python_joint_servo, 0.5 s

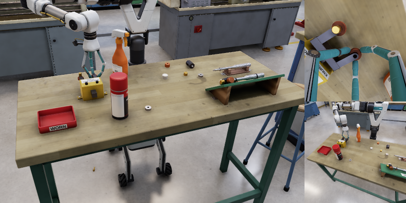R joints 114 84 -123 123 -93 81 97, 347 -342 1036, 0 0 -100, -53 85 0, 28, tips 0 -20 200, 17 10 200, -19 11 199. Torso joints 482. Base. Camera 1678 -504 1714, -79 29 -54, 33 94 3
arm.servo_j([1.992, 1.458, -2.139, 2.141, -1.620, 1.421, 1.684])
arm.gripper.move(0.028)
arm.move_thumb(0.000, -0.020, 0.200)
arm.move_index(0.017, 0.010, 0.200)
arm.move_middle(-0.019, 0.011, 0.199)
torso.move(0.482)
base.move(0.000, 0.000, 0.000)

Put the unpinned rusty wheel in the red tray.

arm.servo_j([1.995, 1.516, -2.129, 2.197, -1.639, 1.448, 1.690])
arm.gripper.move(0.011)
arm.move_thumb(0.000, -0.010, 0.197)
arm.move_index(0.005, 0.003, 0.196)
arm.move_middle(-0.010, 0.006, 0.196)
